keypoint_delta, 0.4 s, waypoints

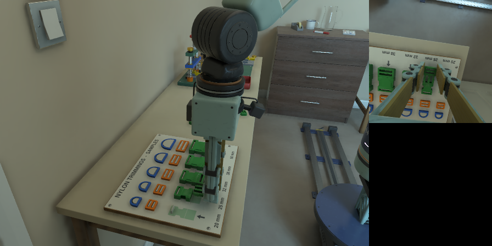R 68 428 477, 0 100 -1, -27 -1 -96, 33. Camera 484, 0 48 88, 100 -1 0

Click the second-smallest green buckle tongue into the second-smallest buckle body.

R499517500498499492502499508
